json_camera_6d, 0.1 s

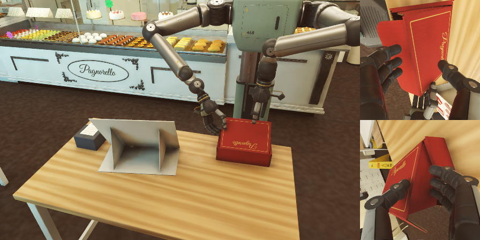R 191 40 1224, 48 87 -7, -55 36 75, 33, tips 0 -26 145, 23 24 146, 0 24 146, -23 24 147. L 347 -14 1172, -7 88 47, -41 41 -82, 61, tips 0 41 145, 23 -38 146, 0 -38 146, -23 -39 146. Base. Camera 1642, -3 -83 -55
{"right": {"position": [0.191, 0.040, 1.224], "rotation": [-0.686, 0.322, -0.653, -0.547, 0.364, 0.754], "gripper": 0.033, "thumb": [0.000, -0.026, 0.145], "index": [0.023, 0.024, 0.146], "middle": [0.000, 0.024, 0.146], "ring": [-0.023, 0.024, 0.147]}, "left": {"position": [0.347, -0.014, 1.172], "rotation": [0.909, 0.248, -0.336, -0.412, 0.405, -0.816], "gripper": 0.061, "thumb": [0.000, 0.041, 0.145], "index": [0.023, -0.038, 0.146], "middle": [0.000, -0.038, 0.146], "ring": [-0.023, -0.039, 0.146]}, "base": [0.000, 0.000, 0.000]}

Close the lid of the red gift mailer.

{"right": {"position": [0.191, 0.040, 1.224], "rotation": [-0.686, 0.322, -0.653, -0.547, 0.363, 0.754], "gripper": 0.017, "thumb": [0.000, -0.021, 0.144], "index": [0.023, 0.025, 0.147], "middle": [0.000, 0.024, 0.147], "ring": [-0.023, 0.021, 0.146]}, "left": {"position": [0.328, -0.015, 1.180], "rotation": [0.967, 0.122, -0.222, -0.252, 0.545, -0.800], "gripper": 0.061, "thumb": [0.000, 0.041, 0.145], "index": [0.023, -0.039, 0.146], "middle": [0.000, -0.039, 0.146], "ring": [-0.023, -0.039, 0.146]}, "base": [0.000, 0.000, 0.000]}
